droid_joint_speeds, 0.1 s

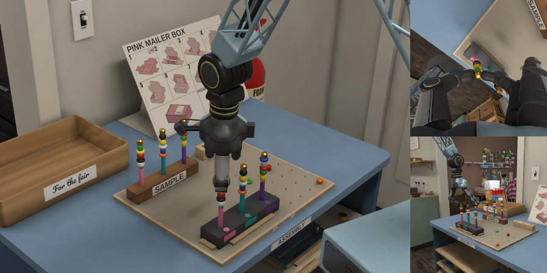R joints -46 27 -23 126 15 26 43, 538 215 170, 7 -4 -100, 85 -51 8, 10, tips 0 -18 157, 30 105 172, 0 15 160, -30 103 173. Torso joints 617. Camera -453 796 919, 77 -42 -49, -47 -88 1

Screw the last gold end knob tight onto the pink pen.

[-0.48, 0.18, -0.56, -0.11, 0.39, 0.32, 1.57, 1.00, 0.000, 0.000, 0.000, 0.000, 0.000, 0.000, 0.000, 0.000, 0.000, 0.000, 0.000, 0.000, 0.000]
